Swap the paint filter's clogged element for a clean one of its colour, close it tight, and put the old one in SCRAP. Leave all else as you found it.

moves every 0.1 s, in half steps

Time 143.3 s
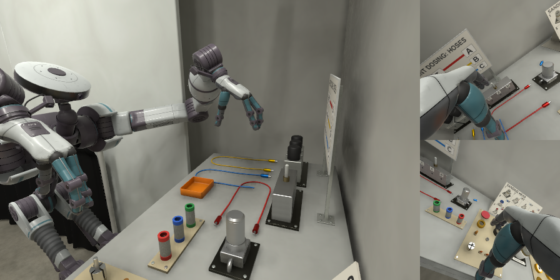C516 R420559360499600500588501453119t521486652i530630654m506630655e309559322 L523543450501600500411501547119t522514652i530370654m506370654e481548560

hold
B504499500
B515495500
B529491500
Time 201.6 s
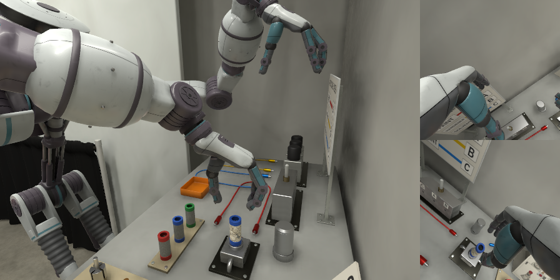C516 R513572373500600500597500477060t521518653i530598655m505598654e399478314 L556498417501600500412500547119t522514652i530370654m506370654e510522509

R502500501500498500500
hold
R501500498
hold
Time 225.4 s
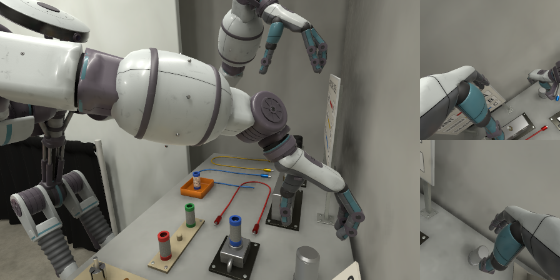C516 R553578354500600500594501466084t521506653i530610654m506610655e422492327 L556498417501600500412500547119t522514652i530370654m506370654e510522509

R500500500
hold
hold
R497512498t501504500i500496500m500496500
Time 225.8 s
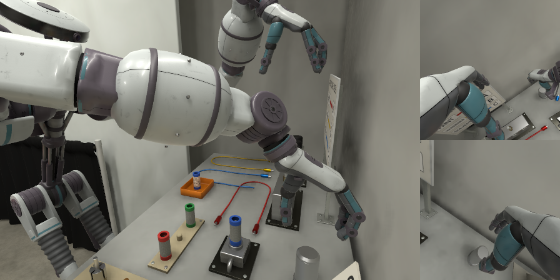C516 R553578354500600500594500466083t521506653i530610654m506610655e422492327 L556498417501600500412500547119t522514652i530370654m506370654e510522509

R494524495i500497500m500499500
R489542494t501509500i500494500m500497499
R490552493t500501500i500499500m500499500
R492564494m500499500e502526497
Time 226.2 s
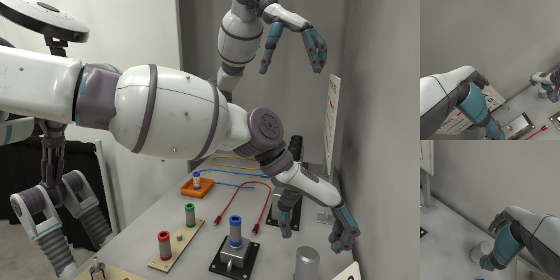C516 R551586353500600500594500466074t522512653i530605654m506607654e422496326 L556498417501600500412500547119t522514652i530370654m506370654e510522509

R495566496e507528500
R497560500500502500500m500499500e509524504
R499550502
R501530498
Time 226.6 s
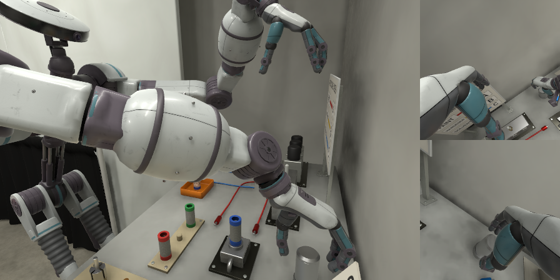C516 R551597353500600500594500466076t521510653i530606654m506606654e423500326 L557498417501600500412500547119t522514652i530370654m506370654e510522509

R498522499
R498512499
hold
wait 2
R502502501t500504500i500496500m500497500
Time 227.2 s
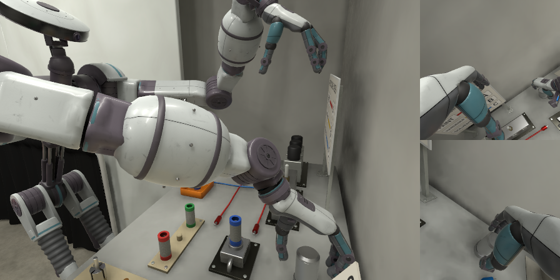C516 R550599353500600500594500466076t521510653i530606654m506606654e423502326 L556498417501600500412500547119t522514652i530370654m506370654e510522509

R500504500t500507500i500493500m500493500
R500506500t500510500i500490500m500490500
R500506500t500511500i500489500m500489500
Rt500510500i500489500m500489500
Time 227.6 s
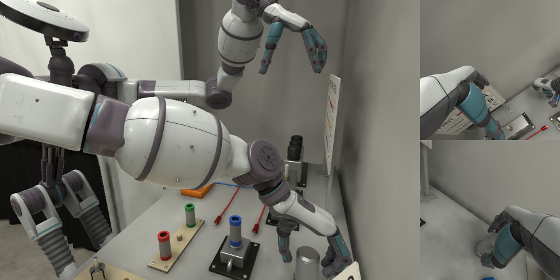C516 R550600353500600500594500466055t522520653i530595654m506596654e424503327 L556498417501600500412500547119t522514652i530370654m506370654e510522509

Rt500509500i500489500m500490500
Rt500509500i500490500m500490500
Rt500505500i500501500m500497500
Rt500507499i500495499m500499499
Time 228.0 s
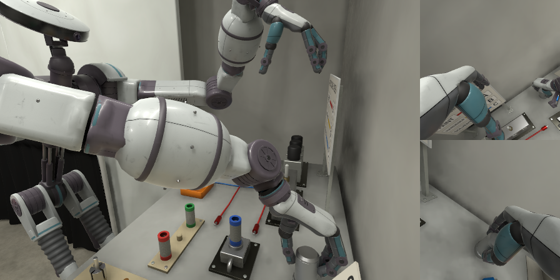C516 R550600353500600500594500466041t521527654i530588655m506588655e424503327 L556498417501600500412500547119t522514652i530370654m506370654e510522509

Rt501517496i500489497m500496498
Rt501517496i500488497m500494498
R500494500t501515496
R500482500t501519496i499486497m501491498
R500462500
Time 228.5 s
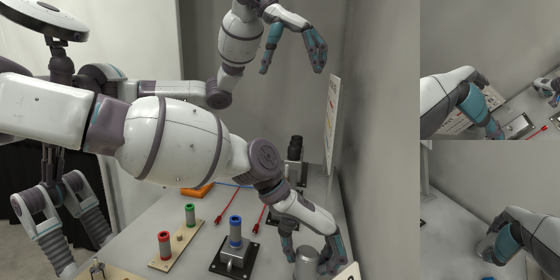C516 R550599353500600500594500466038t521528653i530586654m506587655e424502326 L557498417500600500412500547119t522514652i530370654m506370654e510522509

R500442500t502522495i499485497
R500422500500496500500t502525494i499484496m500491497
R497406500500490500500t502527493i499483495m500490497
R491396506500482500500
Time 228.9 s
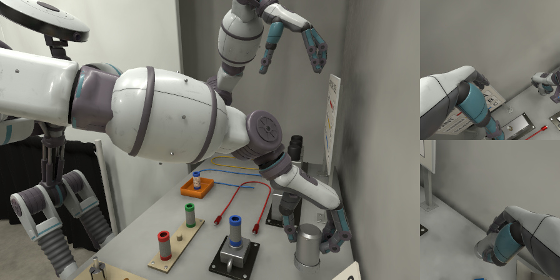C516 R550583353500600500595500470038t521527653i530585655m505586655e421496325 L557498417500600500412500547119t522514652i530370654m506370654e510522509

R478398513500476500500e464452481
R461408523500472500500e453450476
R442422534500472500500
R425444544502472501500
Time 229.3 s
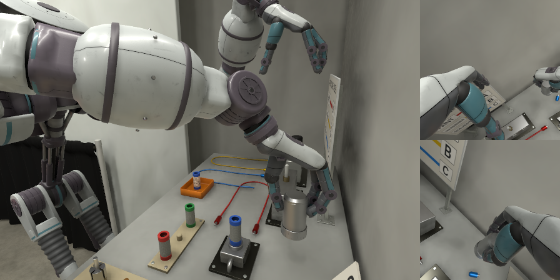C516 R542566358501600499599499488038t521527653i530585654m505586655e412486320 L557498417500600500412500547119t522514652i530370654m506370654e510522509

R414466553502472501500
R411486553500472503500
R411498553500470503500e445492470
R419500549502470501500e449496472
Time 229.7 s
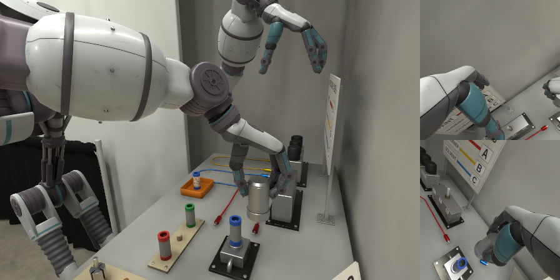C516 R524563368501600499600499508038t521527653i530585654m505586655e400484313 L556498417500600500412500547119t522514652i530370654m506370654e510522509

R431500543502472501500e458502476
R446504532500474503500e469506482
R463502523500478503500e481506489
R479502512502484501500e489510492
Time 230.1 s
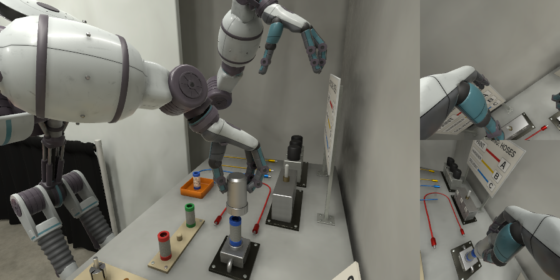C516 R514564374500600499597500524038t521527653i530585654m505586655e393484309 L556498417500600500412500547119t522514652i530370654m506370654e510522509

Re492506494
R497502500
hold
R500498500502500501500
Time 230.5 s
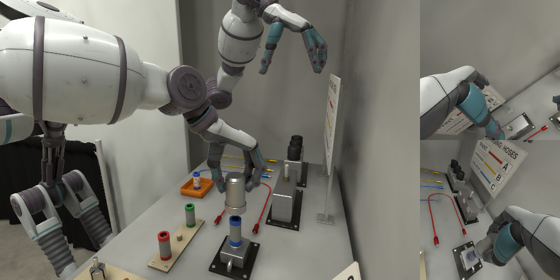C516 R514564374500600500597500526038t521527653i530585654m505586655e393485309 L556498417501600500412500547119t522514652i530370654m506370654e510522509

hold
hold
R499506502
R498514503
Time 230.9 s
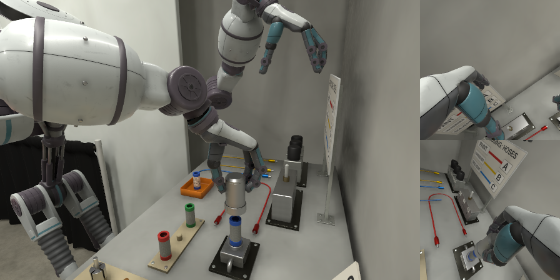C516 R514564374500600500597500526038t521527653i530585654m505586655e393485309 L556498417501600500412500547119t522514652i530370654m506370654e510522509

R498526503499500502500
R499532502
R499542502e510510503
R499548502
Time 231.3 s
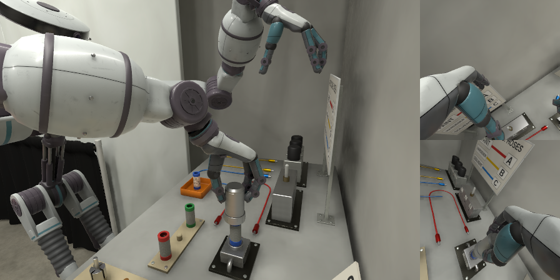C516 R513572375499600500597501526038t521527653i530585654m505586655e394488309 L556498417501600500412500547119t522514652i530370654m506370654e510522509

R500550500
R500550500
R500550500
R499550502
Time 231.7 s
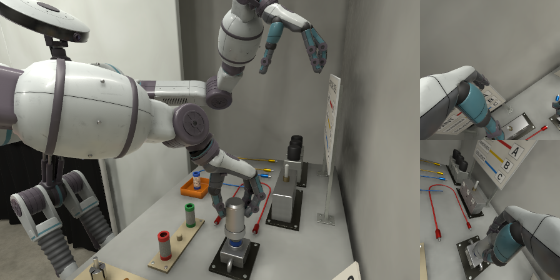C516 R513582375499600500597501526038t521527653i530585654m505586655e396493308 L556498417501600500412500547119t522514652i530370654m506370654e510522509

R500542500
R500534500e509516502
R500522500e506508502
R499514502e500502500
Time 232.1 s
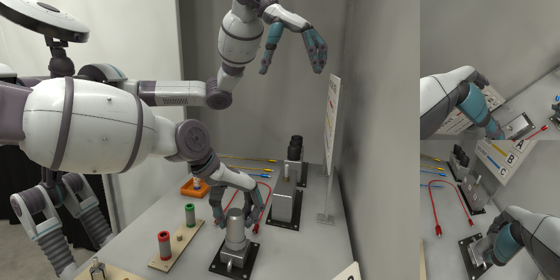C516 R513589375499600500597501526038t521527653i530585654m505586655e398496308 L557498417500600500412500547119t522514652i530370654m506370654e510522509

hold
R498502499
hold
hold
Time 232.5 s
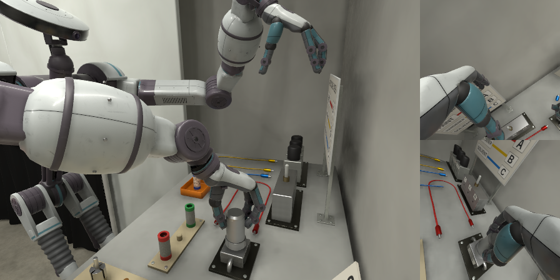C516 R513589375500600500597501526038t521528653i530585654m505586655e398496309 L556498417501600500412500547119t522514652i530370654m506370654e510522510

R498502499
R498502499500504500500
R497504498500512500500
R497506498500530500500e500514497
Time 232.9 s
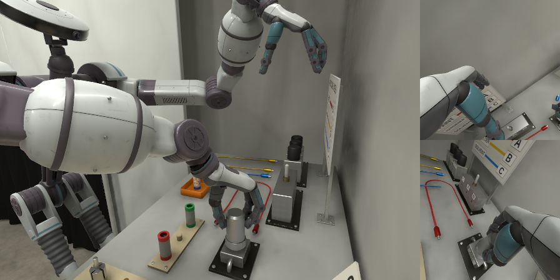C516 R513589375500600500598500521038t521528653i530585654m505586655e398496309 L556498417501600500412500547119t522514652i530370654m506370654e510522510

R497506498499554502500
R498506499500572500500
R501506498500586500500t503525493m501489496
R501506498500598500500
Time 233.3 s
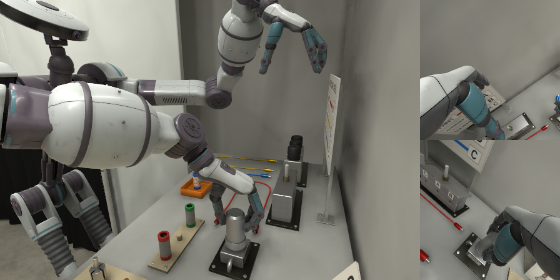C516 R514589375500600501596500471037t522528653i530586654m505586654e401500310 L556498417501600500412500547119t522514652i530370654m506370654e510522510

R501506498499608502500e582508551
R501506498498616503500
R500506497498620503500
R501506496498620503500
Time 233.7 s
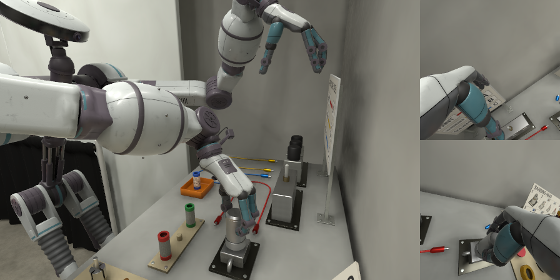C516 R514589374501600501547501412038t522528653i530586654m505586654e417502321 L557498418501600500412500547119t522514652i530370654m506370654e510522509

R498506496498620503500e589520578
R497506498498620503500e586484589
R497506498499620504500e582442601
R498504496499620504500e569454591
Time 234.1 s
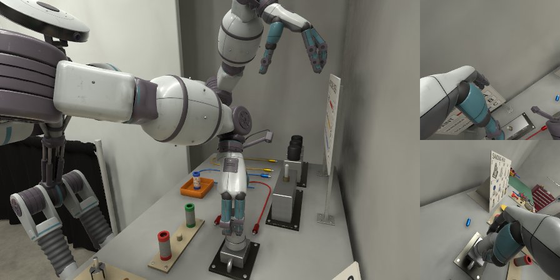C516 R514589373501600501467501406038t523527653i530585654m505585654e433499337 L556498417501600500412500547119t522514652i530370654m506370654e510522509

R498504496499620504500
R495504496499620504500e536544539
R495506496500620503500e526532529
R495504496502620501500e514520515
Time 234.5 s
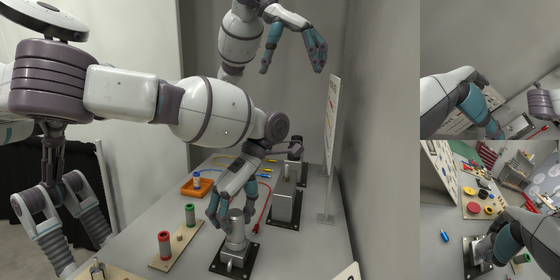C516 R514589373501600499408500460038t522527653i530584654m505585654e440502346 L557498417501600500412500547119t522514652i530370654m506370654e510522509

R496504499502620501500
R496504499502620501500
R496504499502620501500e470528456
R496504499503620500500
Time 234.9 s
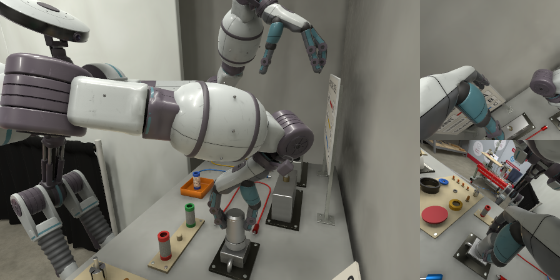C516 R513589373500600498408501540038t521527653i530584654m505585654e438507343 L556498417501600500412500547119t522514652i530370654m506370654e510522509

R496502499503620500500
R497502500504620498500
R497502500504620498500
R497502500504622498500
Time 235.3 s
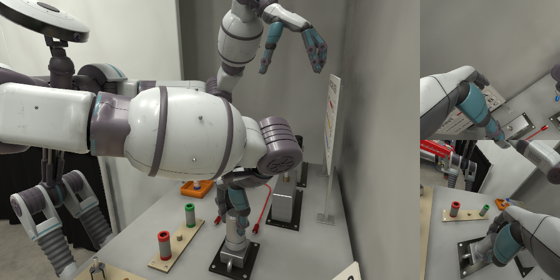C516 R512589374499600498467502594038t521527653i530584654m505586654e425507327 L556498417501600500412500547119t522514652i530370654m506370654e510522509

R498502499504620498500
R500502500502616497500
R498500499504602495500
R498500499504564495500
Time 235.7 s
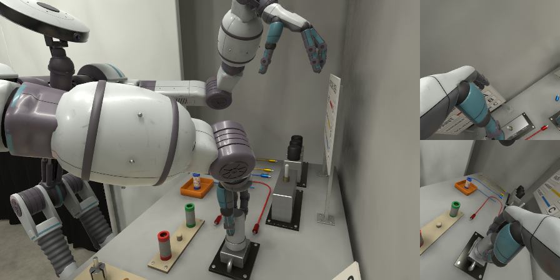C516 R512589374499600499540501592038t520528653i530585654m505586654e408500314 L556498418501600500412500547119t522514652i530370654m506370654e510522509

hold
R500502497501504498500
hold
Rt504525494i499484496m501490497
Rt502512498i500492499m501495499
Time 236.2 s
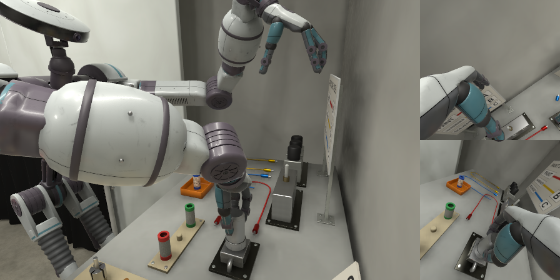C516 R512589374500600500544500590038t520528653i530585654m505587654e405499313 L556498417501600500412500547119t522514652i530370654m506370654e510522509

R498502496500498500500t499500500i500499500m500499500
R498502496500496500500t500499500i500500499m500501500
R498504499500494500500i500500499
R498502499500492500500t500499500i500500499
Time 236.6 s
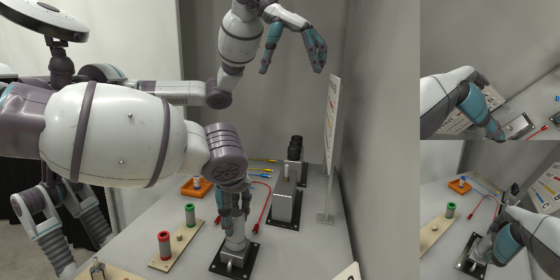C516 R512590374500600500541500591042t520526653i530587654m505589655e405500312 L556498417501600500412500547119t522514652i530370654m506370654e510522509

R498502499500490500500t500498500i500501500m500501500
R500500497498466499500t500497500i500503501m500503500
R500500497497428500500
R501502496499396502500t500499500m500501499
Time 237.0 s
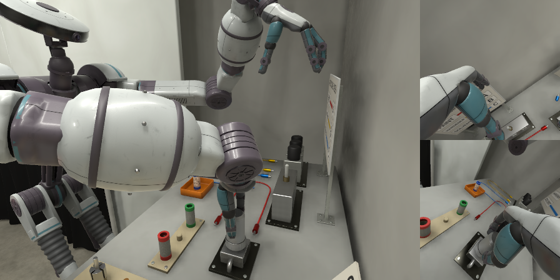C516 R512589374501600499509501600047t520523653i530590655m505592655e409504315 L556497417501600500412501547119t522514652i530370654m506370654e510522509

R504502498499382502500e600536574
R504502498499380502500
R504498501499380502500i500499499m500499500
R502500501498380503500i500500499e590500594
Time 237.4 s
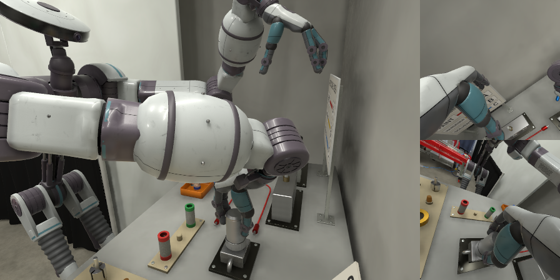C516 R512590373501600502434499575047t520523653i530590654m505592654e427510329 L557498417500600500412500547119t522514652i530370654m506370654e510522509

R502500501496380502500i500501500
R504498501494380501500t501501500m501500500
R504500501494380501500i500501500
R506500502494380501500e532466548
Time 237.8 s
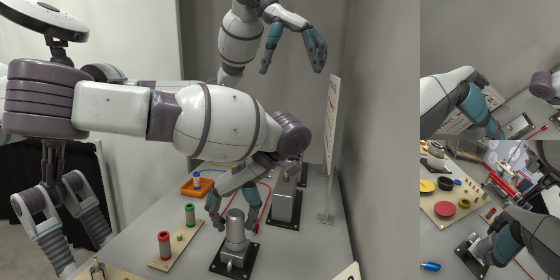C516 R513590372500600502400500502047t521524653i530591654m506591654e439508343 L557498417500600500412500547119t522514652i530370654m506370654e510522509

R506500502494380501500
R503498502496380499500
R502498504496378499500
R502498504497378498500e479440485
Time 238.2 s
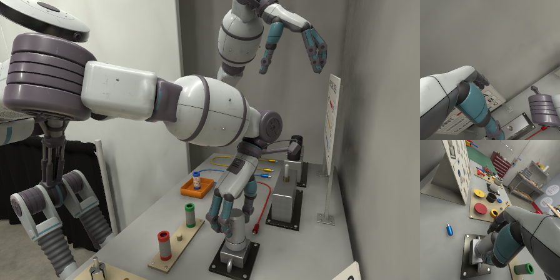C516 R514590373499600501431500428047t521524653i530591654m506591654e440500346 L556498417500600500412500547119t522514652i530370654m506370654e510522509

R502498504498380499500
R500498503498380499500
R499498504498380499500
R499498504500380497500e434454438
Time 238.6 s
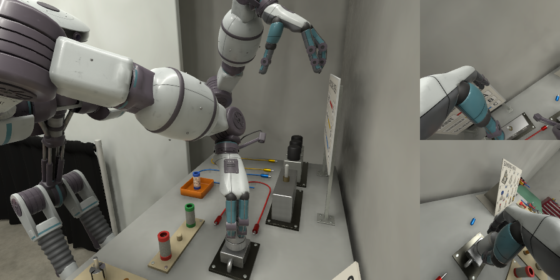C516 R514590374499600499506500400047t521524653i530591654m506591654e432490339 L556498417500600500412500547119t522514652i530370654m506370654e510522509

R498498503501380498500
R495498504501380498500
R495498504502378497500e407486421
R495498504502380497500
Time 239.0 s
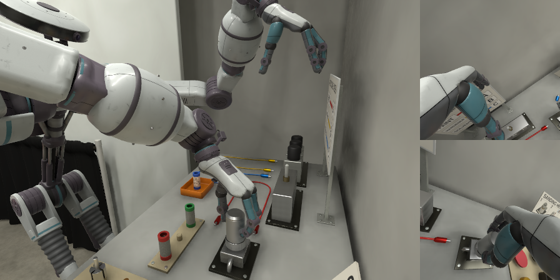C516 R514590374499600499577500436047t521524653i530591654m506591654e417484326 L556498417501600500412500547119t522514652i530370654m506370654e510522509

R496498502504386498500e413496436
R496496502504396498500
R497496500504416498500
R496500502504432498500e471480489
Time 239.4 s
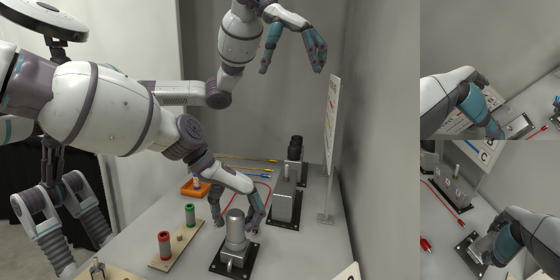C516 R513590375499600498600501497047t521524653i530592654m506591654e404483316 L556498417501600500412500547119t522514652i530370654m506370654e510522509

R499500502504442498500e486462505
R500496500504448498500
R500498500503468500500
R500496500
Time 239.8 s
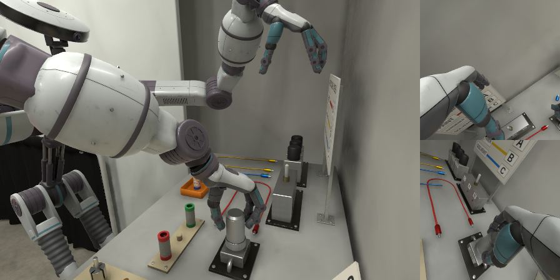C516 R513590375500600499597501525047t521524653i530592654m506592654e403477317 L556498417501600500412500547119t522514652i530370654m506370654e510522509

hold
hold
Ri500501500
R500502500t500503500i500497500m500497500
Rt500504500i500496500m500496500e494516491
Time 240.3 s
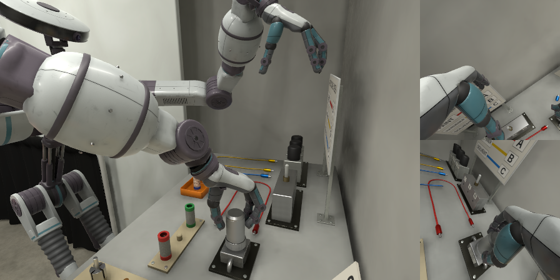C516 R513589375499600500597501525046t521525653i530591654m506591654e403477317 L556498417501600500412500547119t522514652i530370654m506370654e510522509

R500502500500502500500t500504500m500501500e495528486
R500502500500506500500t500503500i500496500e492530484
R500498500501508498500t500503500i500498500m500498500e491524486
R497504500500514500500t501513498i499493499m500494499e495534486
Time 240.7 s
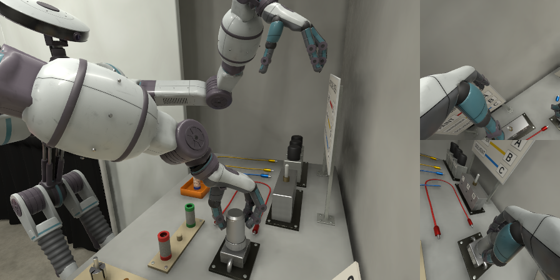C516 R513590375500600500597500522042t522528653i530589655m506591654e401483314 L556498417500600500412500547119t522514652i530370654m506370654e510522509

R500500500500538500500t502522495i499486497m500491498e493552480
R503502500500562500500t502523494i499484496m500491498e499582477 Le500502500
R504500498500578500500t502524494i499483496m500489498e514584488
R505498496500592500500
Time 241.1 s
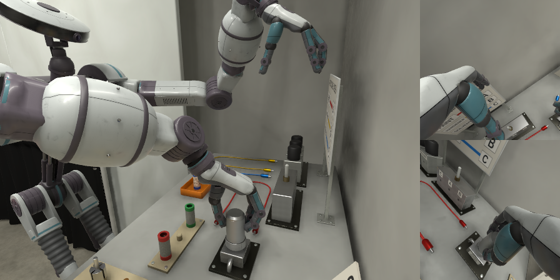C516 R513590375499600501599501487038t522530653i530587654m505589654e401496311 L556497417501600500412501547119t522514652i530370654m506370654e510522509

R502500497497602500500
R504500498497612500500t500524493
R502500497497616500500e593504569
R501500496499618502500e598494582
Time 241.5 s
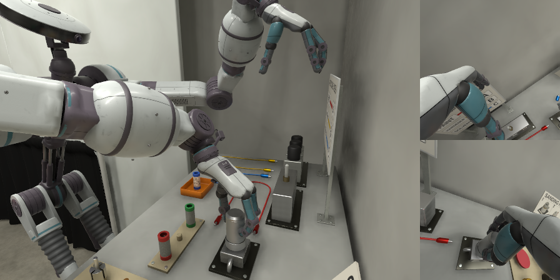C516 R514590375501600501564501423037t523529653i530587654m505588655e415500320 L557498418500600500412500547119t522514652i530370654m506370654e510522509

R499500494498620503500
R499502494498620503500e587506584
R496502495498618503500e577490584
R496500495498618503500e567480582
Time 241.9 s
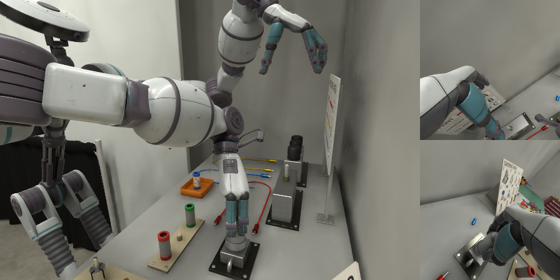C516 R515590374501600501486501401038t523529653i530586654m505587654e432499336 L557498417500600500412500547119t522514652i530370654m506370654e510522509

R496500495499618504500
R494500495500620503500e544518552
R494500495500618503500e529514539
R492498497500618500500t499526493i500486496m501493497
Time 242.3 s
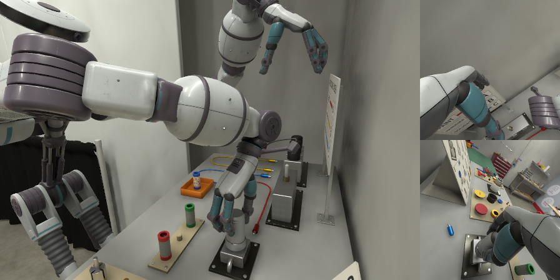C516 R514590373500600500418500443038t522528653i530585654m505587655e440500347 L557498417501600500412500547119t522514652i530370654m506370654e510522509

R492500497502618501500
R494500498502620501500
R493498500503620500500e474528461
R493498500503620500500
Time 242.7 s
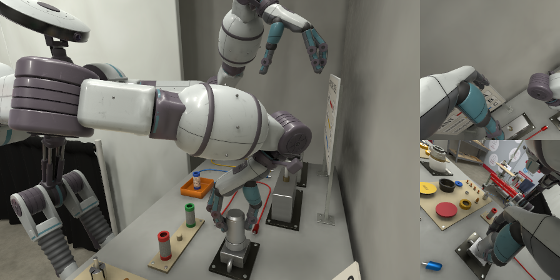C516 R513590373500600499402500521038t520528653i531585654m506587654e439508344 L557498417500600500412500547119t522514652i530370654m506370654e510522509

R493498502503618500500
R495498504503618500500
R495496504504620498500
R498496503504620495500
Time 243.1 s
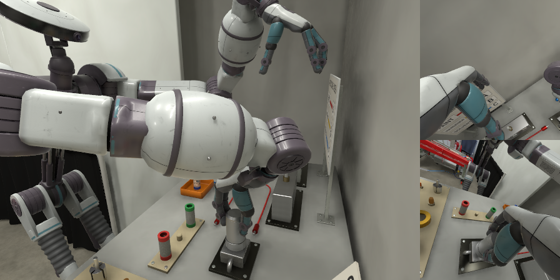C516 R512590373498600498449501586038t519528653i531585654m506588654e427510329 L557498417501600500412500547119t522514652i530370654m506370654e510522509

R498496503504620495500
R499496504504616495500t505526493i499487497
R500496503504612495500
R502496501504584495500
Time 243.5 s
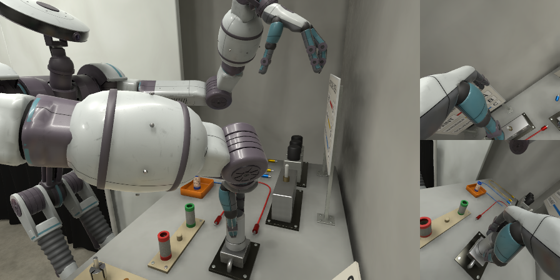C516 R512590374498600499526502597038t519529653i531586654m506589654e409504314 L556498417501600500412500547119t522514652i530370654m506370654e510522509

R500494500504544495500
hold
hold
hold
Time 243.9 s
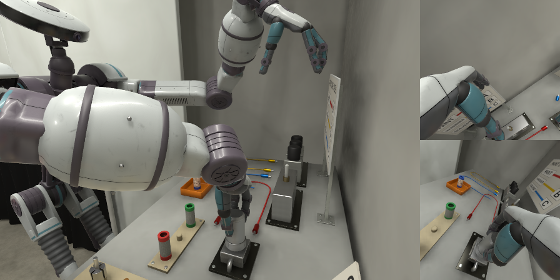C516 R512590374499600500544500590038t520529653i531586654m506589654e405501312 L557498417500600500412500547119t522514652i530370654m506370654e510522509

R500496500
Rt504524494
R500496500498498499500t502511498i499493499m500495499
R500496500498496499500t499500500i500501500m500499500
